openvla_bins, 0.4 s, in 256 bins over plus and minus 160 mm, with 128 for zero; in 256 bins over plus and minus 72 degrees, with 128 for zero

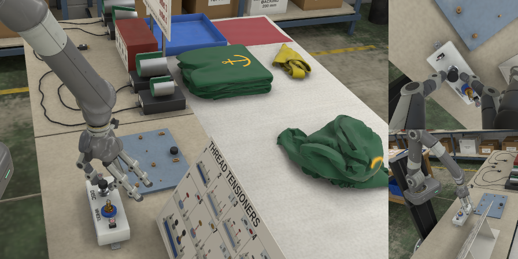R -254 144 1331, -5 81 59, 93 24 -26, 29, tips 0 -27 177, 30 124 158, 0 25 178, -30 124 157. Base. Camera 1872, 5 -81 -59

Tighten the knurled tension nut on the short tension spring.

128 127 128 132 59 78 49 128 128 128 128 128 128 128 128 128 128 128 128 128 128 128
